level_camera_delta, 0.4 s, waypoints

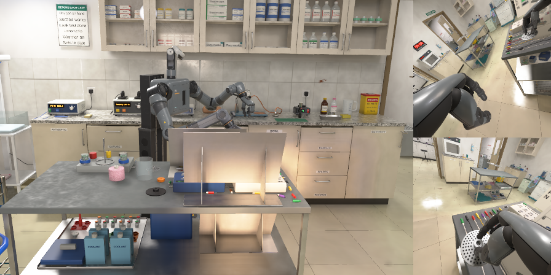R 227 535 2026, 23 93 30, 70 6 -71, 6, tips 16 30 123, 25 61 124, 6 45 64, -14 43 57. L 304 434 2477, 1 100 0, -72 0 70, 12, tips 17 -27 123, 25 -66 125, 6 -44 75, -13 -40 67. Base. Camera 656, 0 24 97, 100 -2 0

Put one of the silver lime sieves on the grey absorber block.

R402479504503465501494t502511497i499489497m500500500r500500500 L500500500500500500501t500500500i500500500m500500500r500500499 B500500500
